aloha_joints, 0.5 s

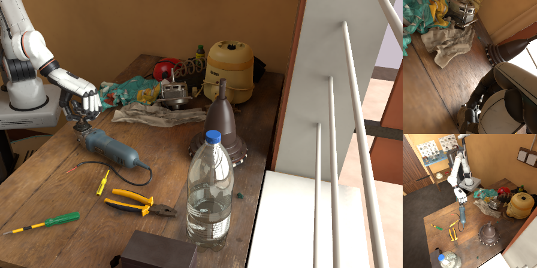R joints 67 5 104 23 55 -104, 375 -486 823, -2 -27 -96, 100 -4 -1, 0, tips 24 56 155, 26 77 157, 9 61 104, -14 57 93, -30 56 84. Torso joints 239. Base. Camera 589 -1586 1511, 14 81 -56, 99 -15 3
[1.164, 0.082, 1.820, 0.394, 0.957, -1.818, 0.00, 0.024, 0.056, 0.155, 0.026, 0.077, 0.157, 0.009, 0.061, 0.104, -0.014, 0.057, 0.093, -0.030, 0.056, 0.084, 0.239, 0.000, 0.000, 0.000]

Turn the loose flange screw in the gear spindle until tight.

[1.063, 0.005, 1.908, 0.153, 0.675, -1.137, 0.00, 0.025, 0.061, 0.152, 0.027, 0.073, 0.154, 0.009, 0.062, 0.095, -0.015, 0.057, 0.085, -0.029, 0.057, 0.077, 0.238, 0.000, 0.000, 0.000]
